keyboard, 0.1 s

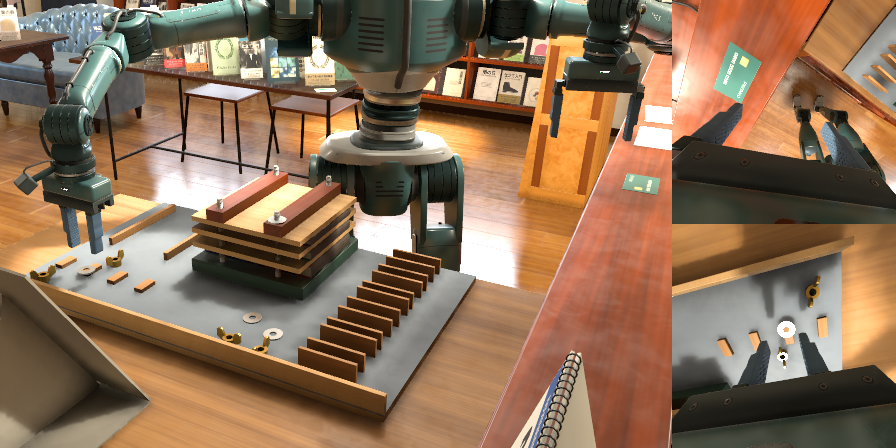R -419 528 1063, 0 100 0, -90 0 45, 41. L 439 339 1137, 0 100 0, -99 0 13, 110. Base. Camera 603, 1 42 91, 100 -2 0

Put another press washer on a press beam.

-
